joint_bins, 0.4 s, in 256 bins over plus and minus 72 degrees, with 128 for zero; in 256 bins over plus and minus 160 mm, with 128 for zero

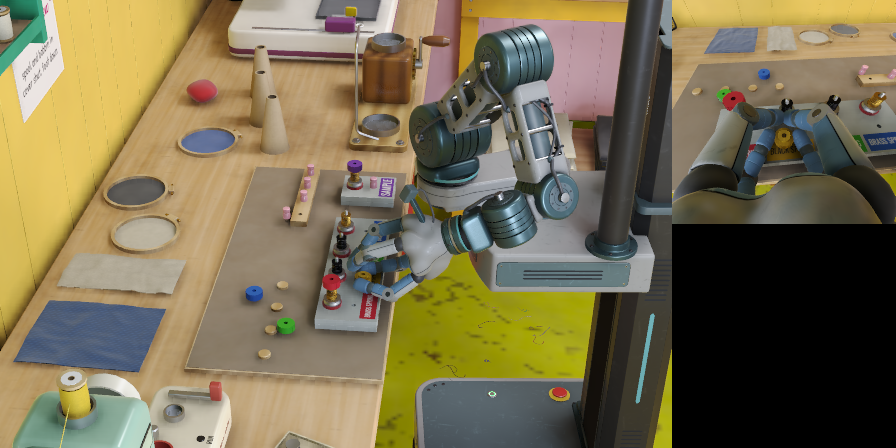R joints -17 -101 32 126 74 43 -141, 376 295 64, 88 -16 -45, -44 -64 -63, 23, tips 0 -12 156, 10 0 157, 0 30 157, -29 0 157. Torso joints 530. Base. Camera 366 1797 1096, 3 -84 -54, -100 -2 -1

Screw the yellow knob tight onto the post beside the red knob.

128 130 124 128 129 129 124 13 128 127 128 129 128 128 128 128 128 128 128 128 128 128 128 128
